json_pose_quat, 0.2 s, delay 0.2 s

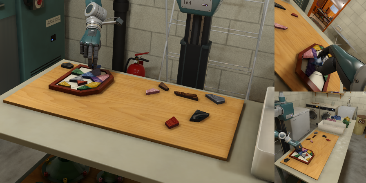R 472 -283 72, 20 7 -98, 92 32 22, 25, tips 15 27 124, 24 67 126, 6 68 125, -10 42 59, -22 40 54. Base. Camera 1771 383 656, -85 -31 -43, -37 93 7
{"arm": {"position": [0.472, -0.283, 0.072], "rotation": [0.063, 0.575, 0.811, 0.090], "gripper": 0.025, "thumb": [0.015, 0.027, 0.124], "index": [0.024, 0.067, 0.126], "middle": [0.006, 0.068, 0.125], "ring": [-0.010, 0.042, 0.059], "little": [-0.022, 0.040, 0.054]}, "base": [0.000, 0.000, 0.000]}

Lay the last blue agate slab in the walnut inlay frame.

{"arm": {"position": [0.464, -0.320, 0.064], "rotation": [0.067, 0.575, 0.810, 0.093], "gripper": 0.010, "thumb": [0.015, 0.030, 0.123], "index": [0.023, 0.064, 0.125], "middle": [0.006, 0.066, 0.124], "ring": [-0.010, 0.042, 0.060], "little": [-0.021, 0.040, 0.055]}}
